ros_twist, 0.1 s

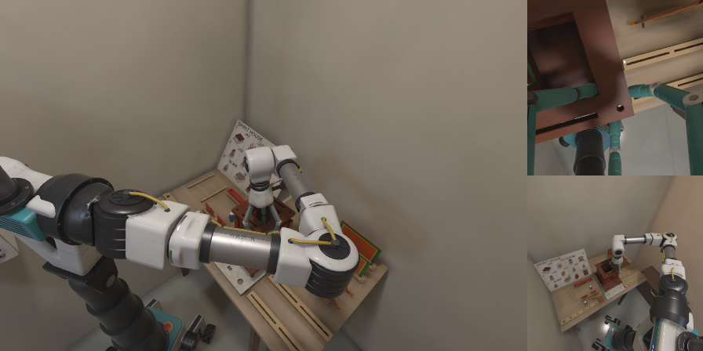R 328 -416 247, -8 -15 -99, -96 -25 12, 41, tips 0 -29 199, 20 12 199, -25 14 199. Base. Camera -206 -522 1037, 70 16 -69, 29 -96 7

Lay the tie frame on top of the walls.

twist: {linear: {x: 0.000, y: 0.000, z: 0.000}, angular: {x: 0.00, y: -0.01, z: -0.05}}
gripper: {position: 0.026}
thumb: {thumb_x: 0.000, thumb_y: 0.000, thumb_z: 0.000}
index: {index_x: 0.000, index_y: 0.000, index_z: 0.000}
middle: {middle_x: 0.000, middle_y: 0.000, middle_z: 0.000}
cmd_vel: {linear: {x: 0.000, y: 0.000}, angular: {z: 0.00}}
